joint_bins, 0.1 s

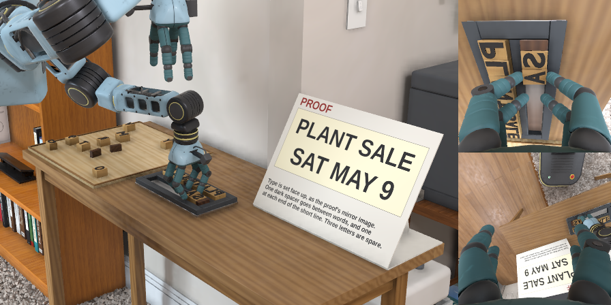R joints 134 75 -105 125 -64 106 143, 343 -280 425, 0 0 -100, 0 100 0, 112, tips 19 -66 131, 19 66 131, -19 66 131, -19 -66 131. L joints 35 5 -57 76 27 -95 73, 445 22 38, 3 8 -100, -93 -36 -6, 31, tips 19 23 131, 19 -24 131, -19 -18 130, -19 18 130. Torso joints 738. Base. Camera 47 -1586 736, 28 90 -34, 95 -30 0

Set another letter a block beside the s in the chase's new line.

128 128 128 128 128 128 128 255 128 128 128 128 128 128 128 128 128 128 128 128 127 130 129 131 128 130 128 36 128 129 128 128 126 129 128 128 128 128 127 127 128 128 128 128
